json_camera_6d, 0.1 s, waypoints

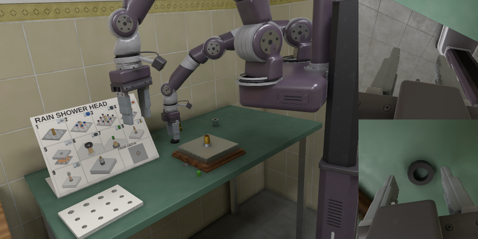R -27 72 1322, 9 95 31, -39 -25 89, 64. L -108 -9 712, 10 94 31, 61 -31 73, 52. Base. Camera 510, -10 -95 -31
{"right": {"position": [-0.027, 0.072, 1.322], "rotation": [-0.917, 0.200, -0.345, -0.389, -0.250, 0.887], "gripper": 0.064}, "left": {"position": [-0.108, -0.009, 0.712], "rotation": [-0.785, -0.116, 0.609, 0.611, -0.310, 0.728], "gripper": 0.052}, "base": [0.000, 0.000, 0.000]}

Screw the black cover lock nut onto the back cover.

{"right": {"position": [-0.023, 0.088, 1.332], "rotation": [-0.919, 0.200, -0.340, -0.383, -0.251, 0.889], "gripper": 0.064}, "left": {"position": [-0.108, -0.009, 0.712], "rotation": [-0.782, -0.113, 0.613, 0.614, -0.308, 0.726], "gripper": 0.052}, "base": [0.000, 0.000, 0.000]}
